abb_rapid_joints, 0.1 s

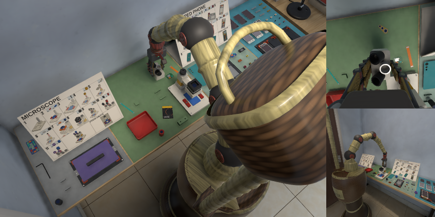R joints 21 33 29 77 0 40 -4, 635 -228 895, 0 0 -100, -29 -96 0, 55. Torso joints 280. Base. Camera 42 404 2092, 29 -35 -89, -73 -68 3
MoveAbsJ [20.8,33.4,28.8,77.5,-0.1,40.0,-3.7], vmax, fine, tool0;
g_MoveTo 55.1;
Set_torso [280.3];
Set_base [0.0,0.0,0.0];

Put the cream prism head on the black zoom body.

MoveAbsJ [21.8,26.4,28.2,81.9,0.0,43.3,-13.7], vmax, fine, tool0;
g_MoveTo 45.7;
Set_base [0.1,0.2,0.0];
